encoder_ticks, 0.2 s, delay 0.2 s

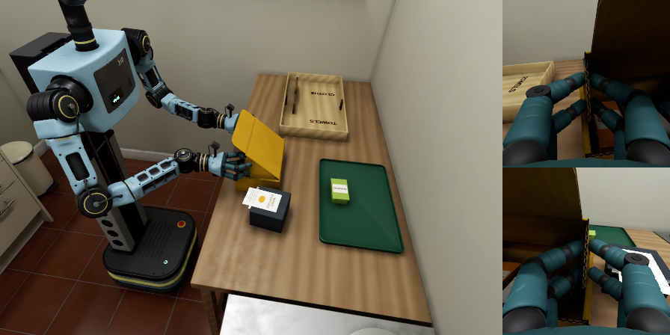R joints 14 26 -50 104 -57 -46 170, 569 -86 970, 99 10 -5, 10 -99 7, 3, tips 19 -9 127, 19 10 131, -19 9 127, -19 -10 131. L joints -3 18 -27 107 -58 -28 157, 568 142 971, 100 -7 -4, -8 -99 -8, 0, tips 18 8 127, 19 -6 130, -19 -5 127, -19 9 131. Torso joints 751. Base. Camera 708 -824 1679, -12 72 -69, 98 17 0
2205,2341,1474,3227,1398,1527,3984,3,19,-9,127,19,10,131,-19,9,127,-19,-10,131,2014,2250,1741,3271,1388,1735,3834,0,18,8,127,19,-6,130,-19,-5,127,-19,9,131,751,0,0,2048

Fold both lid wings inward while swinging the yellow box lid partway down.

2171,2346,1485,3253,1393,1524,3952,2,19,-9,127,19,10,131,-19,7,127,-19,-10,130,2019,2257,1735,3265,1400,1728,3818,0,18,3,125,19,19,115,-19,0,125,-19,-22,109,751,0,0,2048
